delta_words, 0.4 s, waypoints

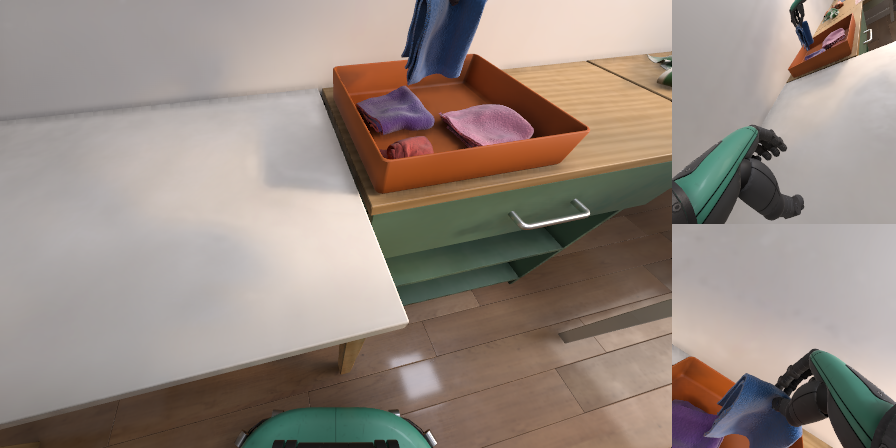R 195 83 543, -10 91 41, -21 -42 89, 4, tips 16 35 125, 22 54 126, 5 53 126, -13 49 122, -28 49 110. L -470 158 170, 9 99 12, -55 15 -82, 66, tips 15 -6 124, 21 -88 125, 4 -88 125, -12 -88 121, -27 -88 110. Base. Head 0 32. Camera 1089, 0 80 60, 100 0 0

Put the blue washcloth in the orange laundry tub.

R right 67 down 32 away 50 tipaway 3 cw 2 tipleft 1 close 4t504537482i497479490m500488494r501499499l500501500 L right 0 close 1t500500500i500500500m500500500l499499500 B500500500
